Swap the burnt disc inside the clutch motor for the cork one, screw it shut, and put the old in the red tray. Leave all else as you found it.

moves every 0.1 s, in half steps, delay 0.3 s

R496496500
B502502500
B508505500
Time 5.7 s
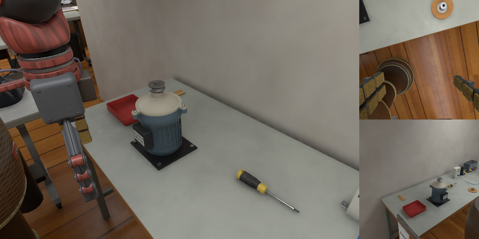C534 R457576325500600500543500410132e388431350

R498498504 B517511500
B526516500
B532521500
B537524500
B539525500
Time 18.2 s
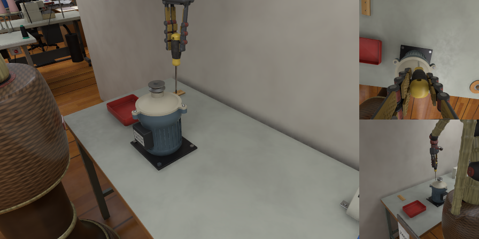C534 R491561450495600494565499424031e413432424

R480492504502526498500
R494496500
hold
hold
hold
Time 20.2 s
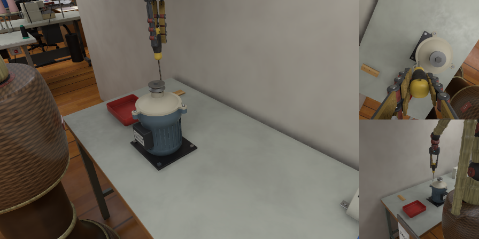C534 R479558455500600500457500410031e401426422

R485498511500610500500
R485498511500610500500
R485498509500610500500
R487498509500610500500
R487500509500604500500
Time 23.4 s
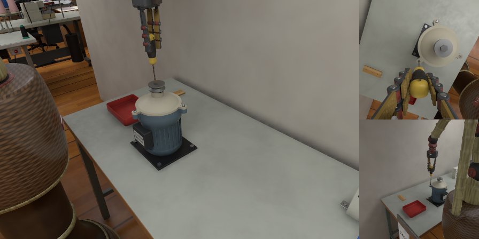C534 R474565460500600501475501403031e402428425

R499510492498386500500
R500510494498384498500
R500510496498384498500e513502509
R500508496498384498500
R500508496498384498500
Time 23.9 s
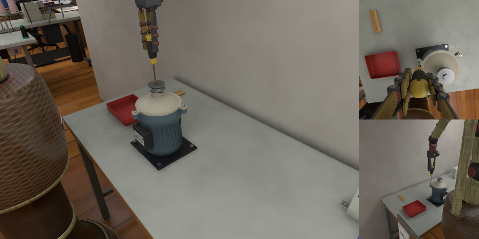C534 R474565460500600501568501427031e402428425

R500508496500384498500
R500508498500386496500
R498508498500386496500
R498508500500384496500
R498508500502384498500
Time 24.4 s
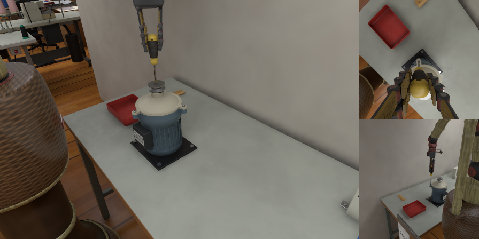C534 R475565460499600501598501519031e404428426

R498508500502384498500
R496508498502386498500
R494508498502386498500
R494508498502408500500
R494508496500450500500
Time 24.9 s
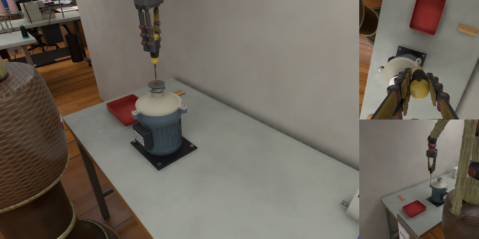C534 R475565461500600499536501593031e403428426

hold
hold
R500494496500514502500
R504482494500534502500
R504476494500570500500
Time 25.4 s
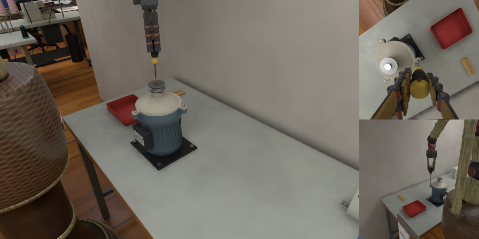C534 R475565462501600500485500599031e403428426

R501478490500602498500
R495486490500618500500
R495490490500620500500
R497496492500620500500
R497498492500620500500
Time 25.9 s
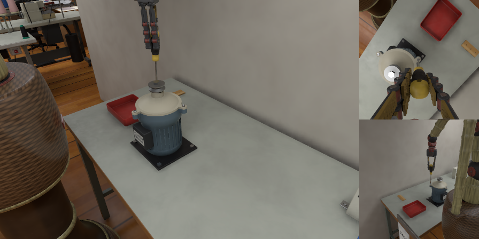C534 R476562461500600500540500592031e401426425

R495498492500622500500
R493496493500622500500
R492496495500620500500
R490496497500620500500
R492496499500622500500
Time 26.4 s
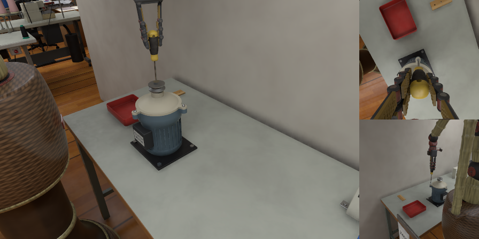C534 R475561459500600500600500508031e400426424

R492496499500622500500
R494498500500622502500
R494498500500622500500
R496496502500622500500
R496496502500620500500
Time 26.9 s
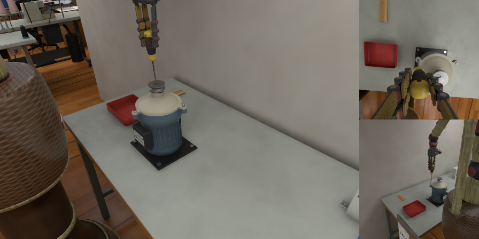C534 R473561459500600500555500417031e399426424

R496496504500620500500
R498496504500622500500
R500496504500622500500
R502496502500622500500
R502498502500622500500
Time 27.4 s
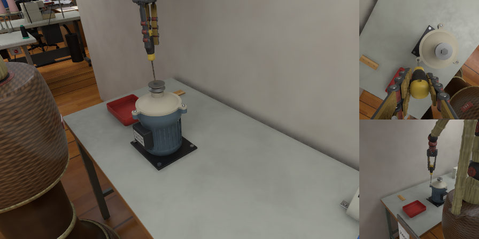C534 R472561461500600500453500412031e399426425

R502496502500614498500
R502496500500574498500
hold
hold
R498498496500500500500
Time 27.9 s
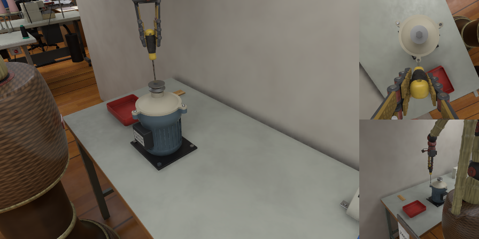C534 R473561462500600500400500495031e400426425

hold
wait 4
R502496496
hold
R500498498
hold
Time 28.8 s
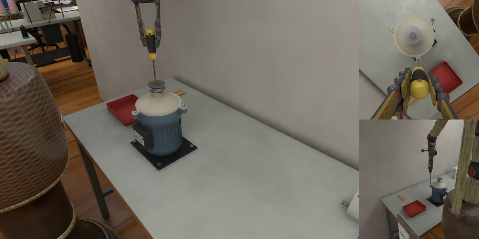C534 R474561462500600500400500501031e400426425

hold
R498496496
R496498496500498500500
R496512494500486500500
R496524494500468500500
R496520494502432500500
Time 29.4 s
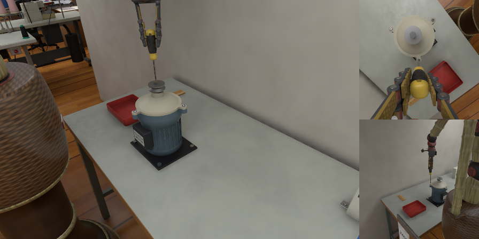C534 R474562462500600500400500501031e400426425

R498506494502400500500
R495502490500382500500
R497502490500378500500
R499502490500378500500
R501502492500378500500
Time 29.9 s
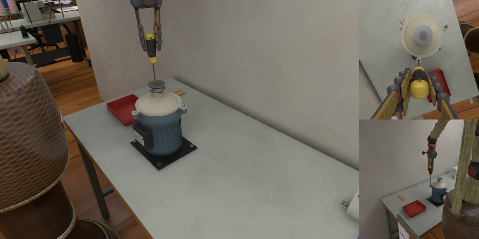C534 R473565461500600500414500448031e401427425

R501502492500378500500
R501502492500378498500
R502502494500378498500
R504502494500378498500
R504502496500378498500
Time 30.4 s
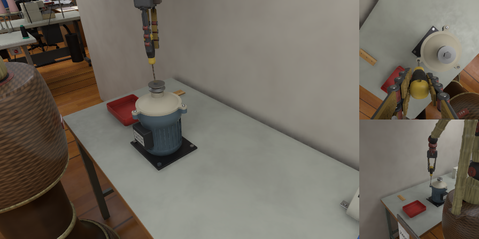C534 R473565460499600500505500400031e402427425

R504502496502378500500
R504502498502378500500
R504502498502378500500
R502502500502378498500
R502502500502378498500
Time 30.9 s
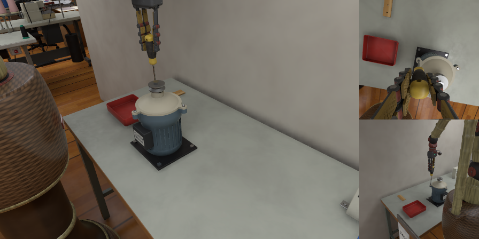C534 R474565460499600500590500457031e402428425

R502502502502378498500
R502502502502378500500
R500502504502378500500
R498502504502378500500
R496502502502378498500
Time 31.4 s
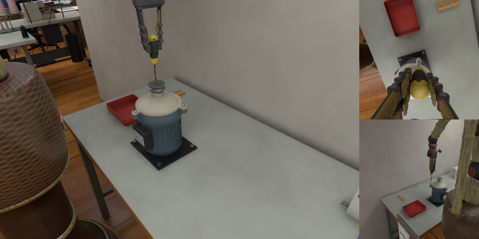C534 R475565460500600500581500559031e403428426

R496502502502386500500
R498502500502426500500
R500502498502470500500
R500502496502494500500
R498502496
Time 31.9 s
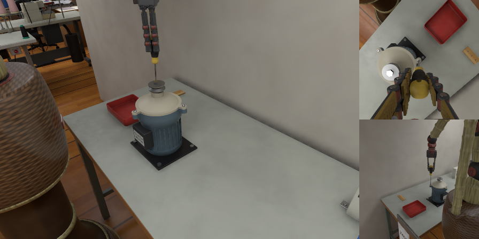C534 R475565461500600499491501600031e403428426

R498500496502502500500
R498492496502516500500
R500482494502534500500
R500476494500570500500
R499478492500600500500
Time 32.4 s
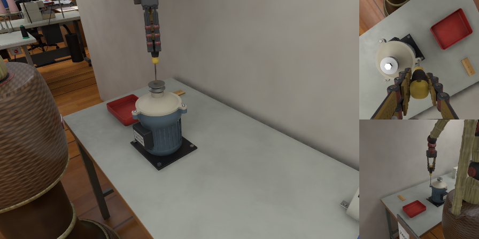C534 R475565461500600500486500599031e403428426

R497488490500618500500
R497494490500620500500
R497496492498620500500
R496496494498620500500
R494496494500622500500
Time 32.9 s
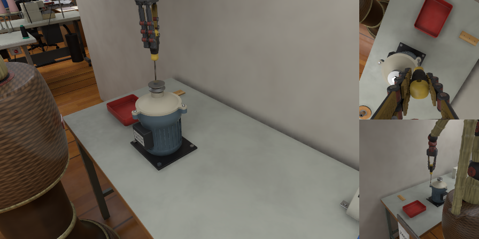C534 R475561460500600501559499581031e401427424

R492496495500622500500
R492496495500622500500
R492496497500620500500
R494498498500620500500
R494496500500622500500
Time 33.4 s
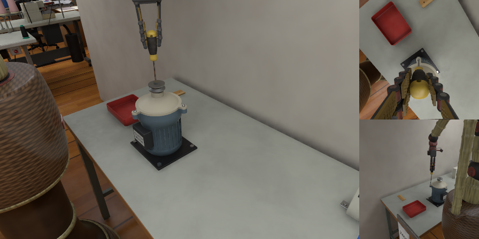C534 R474561459500600500599500487031e400426424

R494498500500622500500
R494496500500622500500
R496496500500622500500
R496496502500622500500
R498496504500622500500
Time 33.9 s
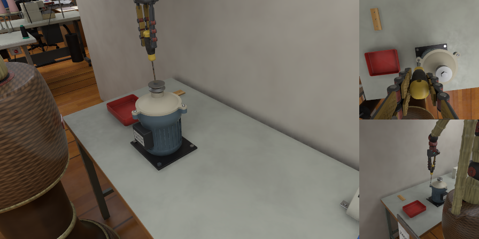C534 R473562460500600500536500407031e399426424

R500496504500622500500
R502496504500620500500
R502498502500620500500
R502496502500622498500
R502496500500614498500
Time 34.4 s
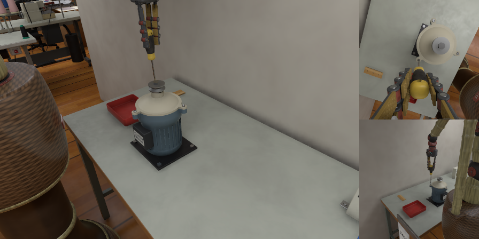C534 R473561461500600500435500424031e399426425

R502496498502574500500
R500496498502530500500
hold
hold
R498514494500486500500
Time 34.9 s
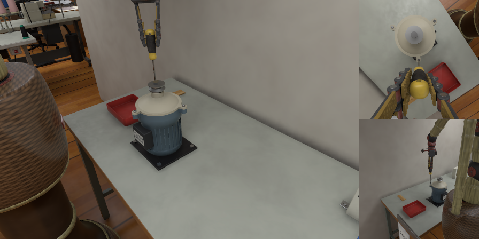C534 R473561462500600500400500500031e400426425

R497526492500466500500
R497522492500430500500
R497506492500398500500
R495502490500382500500
R495502490500378498500
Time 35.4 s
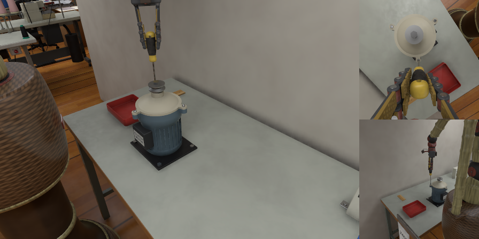C534 R473565462500600500401500485031e401428426

R497502490500378498500
R499502490500378500500
R501502492500378500500
R501502492500378498500
R499502492500378498500
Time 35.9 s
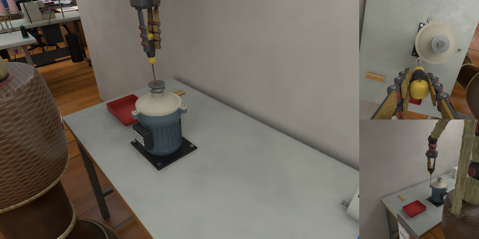C534 R473565461500600501463501407031e401427425

R499502492500378498500
R502502494500378498500
R504502496500378500500
R504502496500378500500
R504502496500378498500
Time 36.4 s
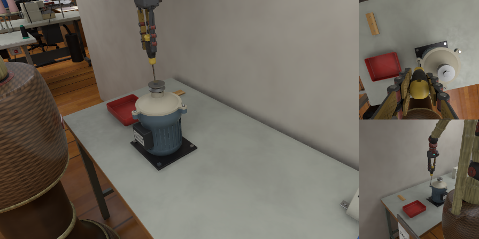C534 R473565460500600501564500423031e401427425

R502502498500376498500
R502502498500376498500
R502502500500378498500
R500502500500378498500
R500502500500378498500
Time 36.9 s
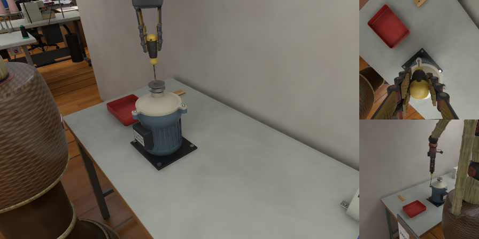C534 R475565460500600500598500520031e402428425

R500502500500378498500
R498502502500378500500
R498500502500388500500
R498492498500440500500
R498482494502502500500
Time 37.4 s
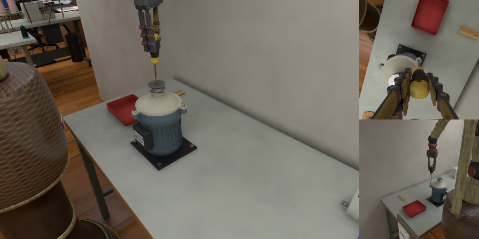C534 R475565460500600500529500596031e403428426

R497476492500562500500
R497478492500600500500
R497488492500618500500
R497494492500620500500
R497496492498620500500
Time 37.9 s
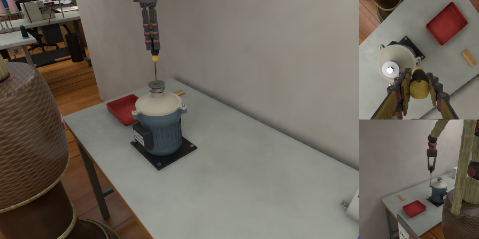C534 R475562460500600500520500598031e401427425

R495496492498622500500
R494496494500622500500
R492496495500622500500
R494496494500620500500
R494496496500620500500
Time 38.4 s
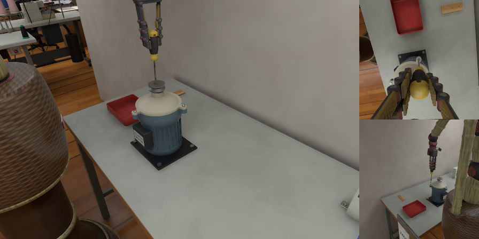C534 R475561459500600500596500530031e400426424

R494498498500622500500
R492498501500622500500
R492498501500622500500
R494496502500622500500
R496496502500622500500
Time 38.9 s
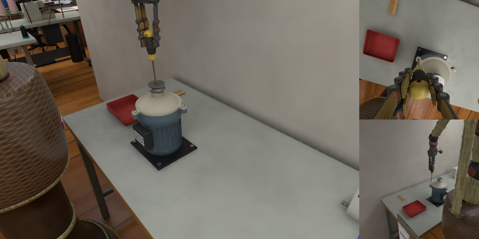C534 R473561459500600500572500430031e399426424

R498496502500620500500
R498496502500620500500
R500496502500622500500
R500496502500622500500
R502496502500622500500
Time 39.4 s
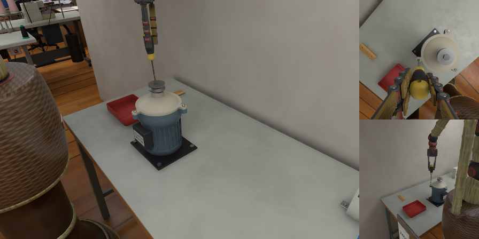C534 R473561460500600500473500404031e399426424

R504496502500622500500
R504496502500614498500
R502496500500574498500
hold
hold
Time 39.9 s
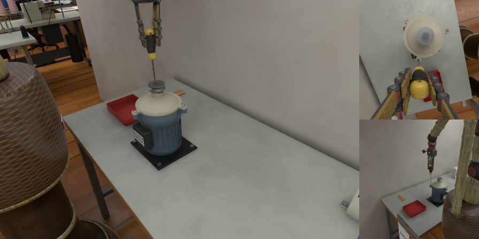C534 R473561462500600500402500479031e400427425

R498496496500500500500
hold
hold
R500498498
R500496500
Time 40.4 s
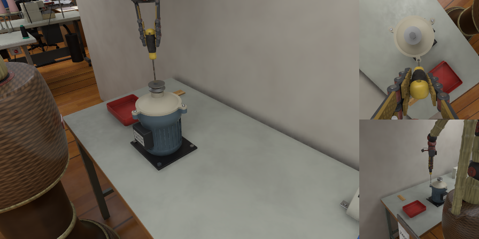C534 R473561462500600500400500501031e400426425

hold
R500496498
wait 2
R498512496500486500500
R496526494500466500500
R496522494500432500500
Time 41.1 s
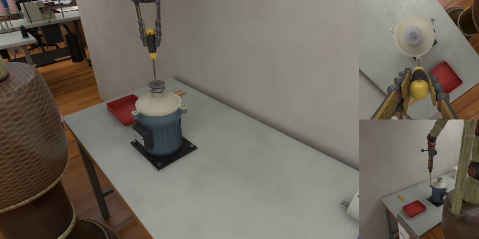C534 R474561462500600500400500501031e400427425

R496506494502400500500
R495502492502382500500
R495502490502378500500
R497502490500378500500
R499502490500378500500
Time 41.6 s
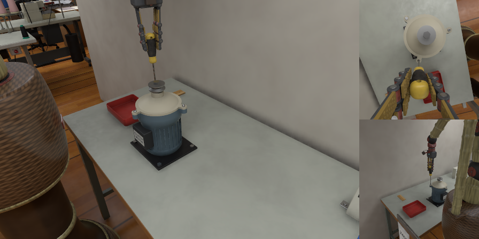C534 R473565462500600500414500448031e401428426

R499502492500378500500
R501502492500378500500
R501502492500378498500
R501502492502378500500
R503502492502378500500
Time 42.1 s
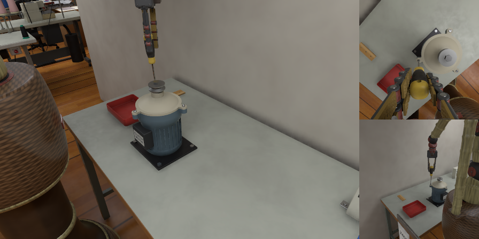C534 R473565460500600500516500401031e401428425

R504502494500378500500
R504502496500378498500
R502502498500378498500
R504502498500378498500
R504502500500378500500
